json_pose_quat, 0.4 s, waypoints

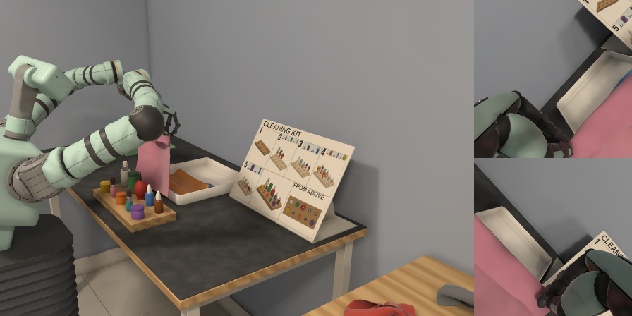R 550 -102 1047, 0 0 -100, 100 0 0, 0, tips 9 42 100, 17 33 102, 4 52 103. L 564 95 1054, 0 0 -100, -100 1 0, 0, tips 15 -28 104, 17 -35 103, 6 -37 105. Base. Camera -127 -1452 1461, 55 77 -32, 82 -58 0
{"right": {"position": [0.550, -0.102, 1.047], "rotation": [0.000, 0.708, 0.706, -0.002], "gripper": 0.000, "thumb": [0.009, 0.042, 0.100], "index": [0.017, 0.033, 0.102], "middle": [0.004, 0.052, 0.103]}, "left": {"position": [0.564, 0.095, 1.054], "rotation": [0.001, -0.704, 0.710, -0.002], "gripper": 0.000, "thumb": [0.015, -0.028, 0.104], "index": [0.017, -0.035, 0.103], "middle": [0.006, -0.037, 0.105]}, "base": [0.000, 0.000, 0.000]}

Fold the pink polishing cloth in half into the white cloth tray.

{"right": {"position": [0.592, -0.102, 1.027], "rotation": [0.009, 0.708, 0.706, 0.008], "thumb": [0.015, 0.055, 0.094], "index": [0.016, 0.024, 0.096], "middle": [0.004, 0.047, 0.101]}, "left": {"position": [0.608, 0.094, 1.035], "rotation": [0.010, -0.704, 0.710, -0.011], "thumb": [0.015, -0.046, 0.098], "index": [0.016, -0.027, 0.099], "middle": [0.004, -0.032, 0.101]}}
